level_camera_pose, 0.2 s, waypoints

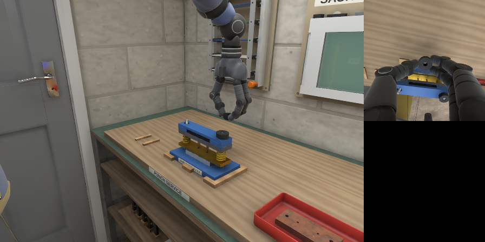R 149 243 764, -1 100 0, 69 1 -72, 25, tips 0 -24 176, 15 23 178, -15 24 178. Camera 1170, -1 34 94, 100 2 0
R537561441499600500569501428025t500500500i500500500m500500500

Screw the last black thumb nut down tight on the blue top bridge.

R532553439499600500584501447010t500507498i500495499m500494498
